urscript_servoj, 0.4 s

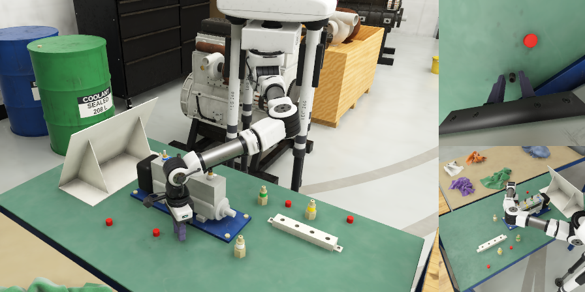R joints -27 88 104 78 88 76 -6, 820 -122 22, 0 0 -100, -72 -69 0, 29. Torso joints 668. Base. Camera 1612 250 809, -83 -26 -48, -30 95 1
servoj([-0.4667, 1.5445, 1.8123, 1.3698, 1.5431, 1.3296, -0.0973])
rq_move(188)
set_torso([0.668])
set_base([0.000, 0.000, 0.0000])

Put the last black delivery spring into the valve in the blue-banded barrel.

rq_move(255)
